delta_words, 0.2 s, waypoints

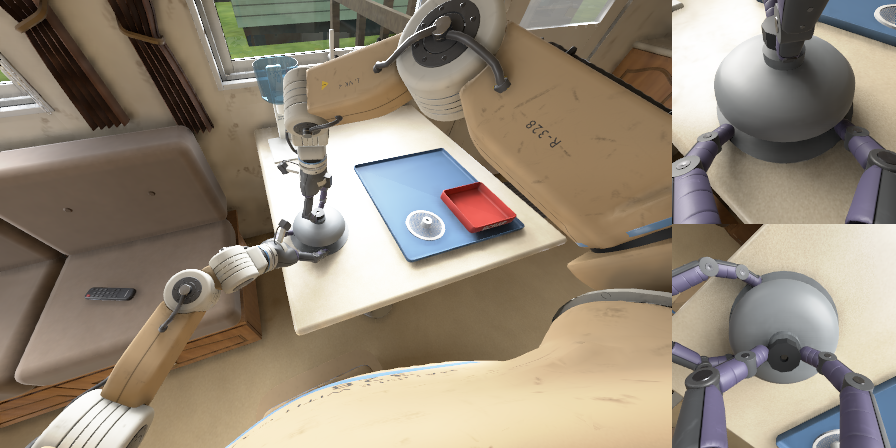R -48 454 405, 0 100 1, 37 0 93, 29, tips 0 -23 144, 0 23 146. L -80 524 357, 45 60 66, 84 -2 -55, 102, tips 0 60 146, 0 -59 146. Base. Head -22 51. Camera 1279, 0 78 63, 100 0 0

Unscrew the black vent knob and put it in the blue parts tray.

R right 1 tipnear 1 cw 26 open 2t500499500i500501500 L left 1 down 9 near 2 tipleft 2 close 3t500499501i500502500 B500500500
